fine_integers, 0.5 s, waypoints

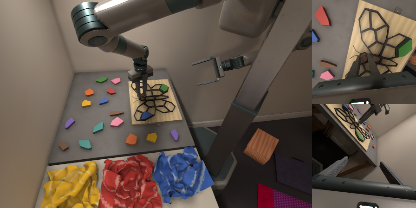R 233 -85 56, 74 54 -41, 65 -39 65, 128. L 382 291 36, -5 1 -100, -29 -96 0, 28. Base. Camera -126 853 691, 42 -59 -69, -78 -62 5
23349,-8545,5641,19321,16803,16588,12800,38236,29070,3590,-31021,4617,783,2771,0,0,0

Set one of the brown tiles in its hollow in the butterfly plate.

23330,-8561,5653,19304,16802,16592,12800,38124,28863,2594,-31013,4742,795,2230,-11,-6,-3
